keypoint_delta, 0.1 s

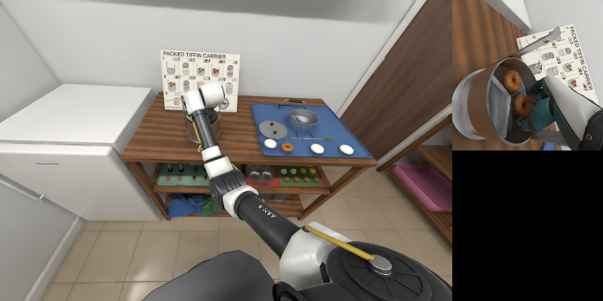R -53 423 606, 27 92 29, -61 -7 79, 40, tips 15 9 125, 15 84 125, 7 43 74, -10 40 66, -21 39 59. Base. Head -25 40. Camera 507, 4 73 68, 100 -6 0

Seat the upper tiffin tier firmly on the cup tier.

R499507499503500497498500504t500500500i500500500m500500499r500500500l500500500 B500500500
